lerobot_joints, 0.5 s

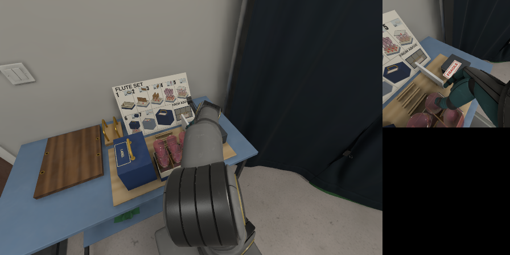R joints 78 -21 54 129 36 35 50, 447 -79 1033, 49 49 -72, 21 -87 -44, 17, tips 13 19 105, 12 61 105, 5 36 62. Torso joints 537. Base. Camera 13 124 1512, 64 -30 -71, -42 -91 0
{"j1.pos": 77.7, "j2.pos": -20.9, "j3.pos": 53.7, "j4.pos": 128.9, "j5.pos": 36.4, "j6.pos": 35.4, "j7.pos": 50.1, "grip.pos": 21, "thumb_x.pos": 12.5, "thumb_y.pos": 19.1, "thumb_z.pos": 104.7, "index_x.pos": 12.4, "index_y.pos": 60.5, "index_z.pos": 105.4, "middle_x.pos": 5.0, "middle_y.pos": 36.5, "middle_z.pos": 62.1, "t1.pos": 537.5, "forward.pos": 0.0, "left.pos": 0.0, "turn_left.pos": 0.0}

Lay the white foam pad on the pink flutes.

{"j1.pos": 78.4, "j2.pos": -8.9, "j3.pos": 47.7, "j4.pos": 130.2, "j5.pos": 56.9, "j6.pos": 36.5, "j7.pos": 70.0, "grip.pos": 0, "thumb_x.pos": 14.0, "thumb_y.pos": 33.9, "thumb_z.pos": 101.2, "index_x.pos": 15.0, "index_y.pos": 45.0, "index_z.pos": 102.0, "middle_x.pos": 5.0, "middle_y.pos": 36.5, "middle_z.pos": 60.1, "t1.pos": 537.5, "forward.pos": 0.1, "left.pos": -0.1, "turn_left.pos": 0.0}
